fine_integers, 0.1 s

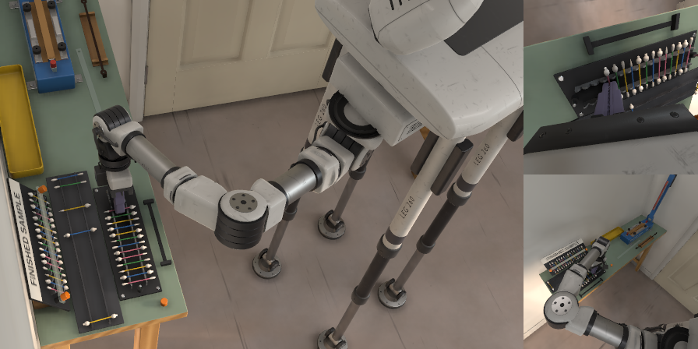R 670 -229 827, 12 31 -94, 33 88 34, 1. Camera 1195 551 2441, -44 -34 -83, -77 62 15
67050,-22897,82718,5457,29813,5160,124

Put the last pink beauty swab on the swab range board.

67022,-22879,82594,5459,29813,5147,1124
